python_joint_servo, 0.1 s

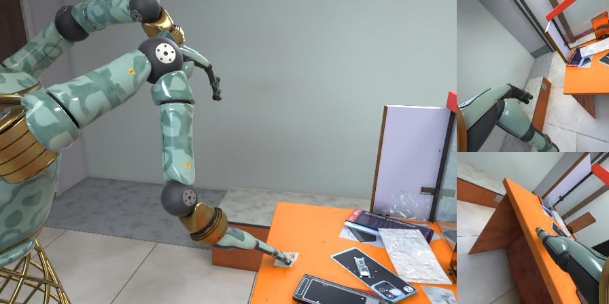R joints 119 -5 -24 130 -15 48 34, 363 -278 650, 1 -1 -100, 94 -33 2, 25, tips 47 87 63, 22 121 81, 4 129 85. L joints 131 -2 81 73 97 82 -106, 423 -54 927, 0 0 -100, -100 0 0, 81, tips 13 10 103, 18 -89 104, 3 -89 105. Torso joints 491. Camera 36 -700 1070, 55 77 -33, 81 -59 -1
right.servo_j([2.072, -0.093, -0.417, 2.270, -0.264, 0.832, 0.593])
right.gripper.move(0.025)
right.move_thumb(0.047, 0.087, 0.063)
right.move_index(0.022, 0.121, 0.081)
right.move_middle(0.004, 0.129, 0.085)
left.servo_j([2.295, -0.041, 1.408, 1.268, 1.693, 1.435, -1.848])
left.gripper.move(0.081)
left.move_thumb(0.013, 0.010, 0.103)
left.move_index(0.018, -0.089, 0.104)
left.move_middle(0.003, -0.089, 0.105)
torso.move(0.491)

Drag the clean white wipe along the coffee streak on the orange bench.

right.servo_j([2.065, -0.041, -0.452, 2.301, -0.310, 0.870, 0.580])
right.gripper.move(0.022)
right.move_thumb(0.047, 0.088, 0.063)
right.move_index(0.022, 0.122, 0.080)
right.move_middle(0.000, 0.121, 0.093)
left.servo_j([2.295, -0.043, 1.408, 1.265, 1.693, 1.436, -1.849])
